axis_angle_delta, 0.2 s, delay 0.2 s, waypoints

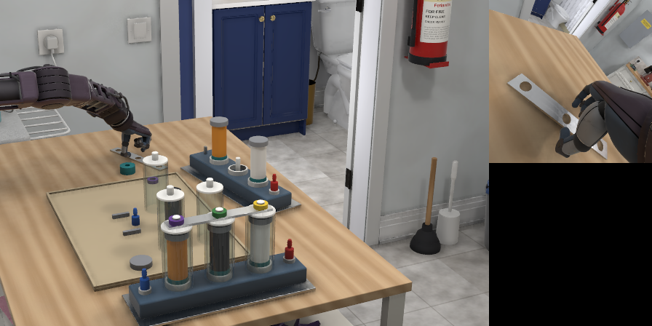R 669 -198 14, 0 0 -100, 100 0 0, 24, tips 13 14 91, 13 64 91, 5 37 55, -9 35 48, -18 34 44. Base. Camera -627 -1830 847, 67 63 -38, 69 -72 1

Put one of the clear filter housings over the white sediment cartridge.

position: -2.6 0.6 4.2; rotation: 0.48 0.63 0.61 0.8; gripper: 2.4; thumb: 0.0 0.1 0.0; index: 0.0 0.0 -0.1; middle: 0.0 0.0 0.5; ring: 0.0 -0.1 0.5; little: 0.0 -0.1 0.3
base: 0.0 0.0 0.0
